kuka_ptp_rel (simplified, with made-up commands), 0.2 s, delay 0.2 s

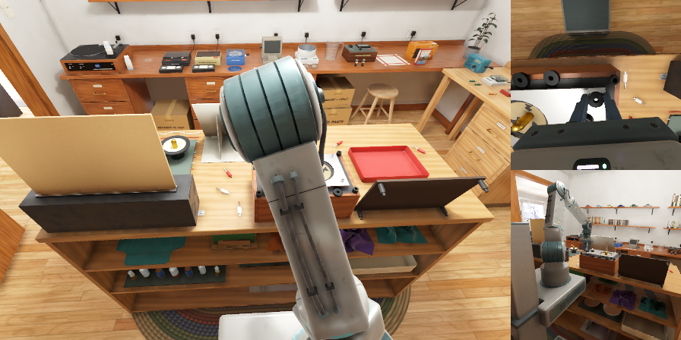R joints -39 29 -39 109 24 50 165, 519 74 169, 0 0 -100, -5 100 0, 29. Torso joints 601. Base. Head -3 45. Camera -5 148 736, 71 -4 -70, -5 -100 0

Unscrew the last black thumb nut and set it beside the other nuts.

PTP_REL {A1 2.07, A2 -0.97, A3 2.87, A4 0.19, A5 -2.04, A6 -0.70, A7 -10.24}
GRIP(0.2)
